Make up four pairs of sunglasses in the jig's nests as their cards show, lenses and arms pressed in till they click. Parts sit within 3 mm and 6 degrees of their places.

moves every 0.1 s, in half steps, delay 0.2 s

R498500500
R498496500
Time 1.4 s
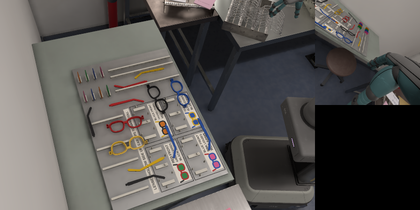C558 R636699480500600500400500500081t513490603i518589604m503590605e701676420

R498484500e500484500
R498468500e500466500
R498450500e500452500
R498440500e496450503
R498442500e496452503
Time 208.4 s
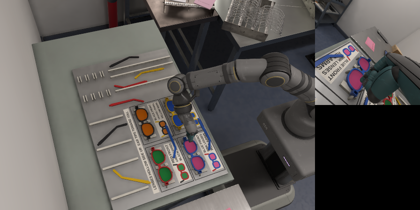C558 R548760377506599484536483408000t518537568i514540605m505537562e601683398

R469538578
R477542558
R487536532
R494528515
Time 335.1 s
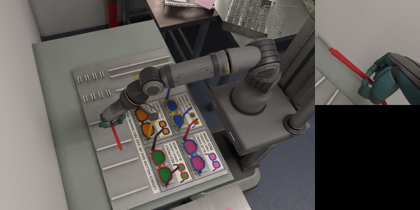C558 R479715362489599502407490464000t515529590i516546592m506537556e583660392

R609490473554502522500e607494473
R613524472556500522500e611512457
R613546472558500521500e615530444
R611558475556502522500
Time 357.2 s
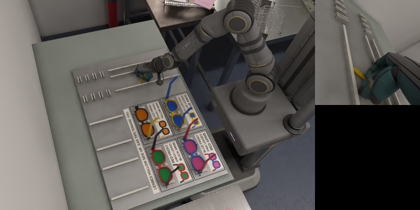C558 R502773450495600502410494544000t514529590i516545591m505536560e573663433

Rt501505498i501495498m500500497e503502510
hold
R500496498t501506498i501494497m500500497
R500488498
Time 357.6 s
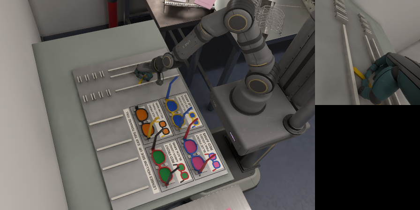C558 R502773450495600502410494544000t515529590i516545592m505536557e573663435

R498476500
R498464500i500494497m500501498
R498458500
R500468498
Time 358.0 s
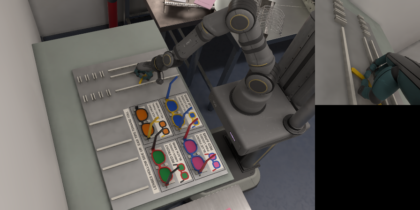C558 R502771450495600502410494544000t515529590i517545592m505537555e574662434

hold
hold
hold
R502478500500486498500
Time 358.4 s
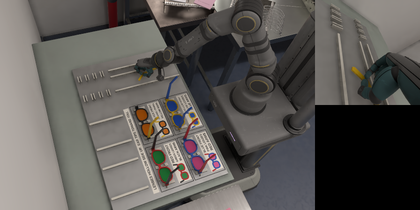C558 R502766450495600502410494543000t515529591i516545592m505537553e577659430

R504450497500474498500
R508416497500464498500
R509394495498458498500
R509382493498454498500
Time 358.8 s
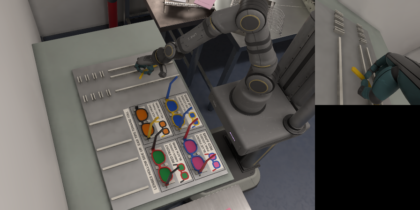C558 R503758449496600502405495531000t515529591i516545592m505537553e583656429

R509382493497452496500
R509400493497448496500
R509422493497444496500
R509454493498440498500
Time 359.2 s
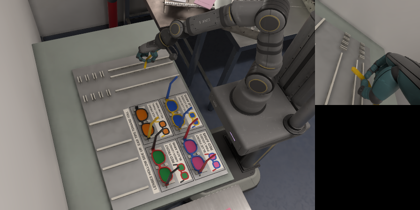C558 R505739448497600500400497506000t515529591i516545592m505537553e593652425

R509484493498440498500
R509518493497440496500
R509548493497442496500e462518544
R511580492497444496500e452526556
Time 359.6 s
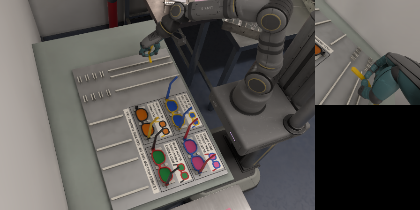C558 R507732446499600498407498465000t515529591i516545592m505537553e593652427

R509602493498448498500e445536563
R509616493498452498500
R509618493498454498500t500507496
R507600493500460498500
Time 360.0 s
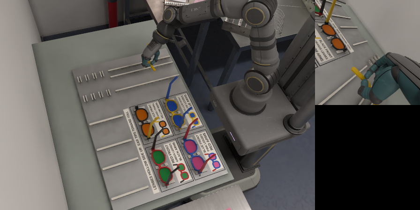C558 R509749445502600496424499435000t515529591i516545592m505537553e584658438

R505574495500466498500
R503540495500478500500
R502516498500490500500
hold
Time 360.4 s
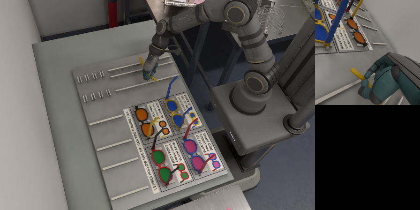C558 R510764444504600496439499421000t514529591i516545592m505537553e576665444

hold
R500504500498506500500
R502510500494514503500
R502514500490518503500
R500516500491518505500
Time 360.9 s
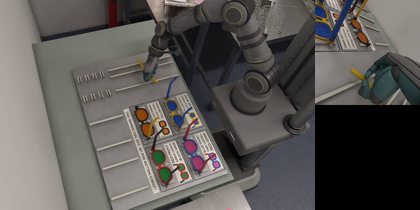C558 R511765444503600495439498421000t514529590i516545592m505537553e575666445

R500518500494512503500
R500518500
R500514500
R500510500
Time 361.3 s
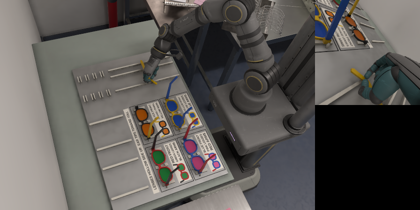C558 R511768444500600491432493427000t514529590i516545592m505537553e576667447

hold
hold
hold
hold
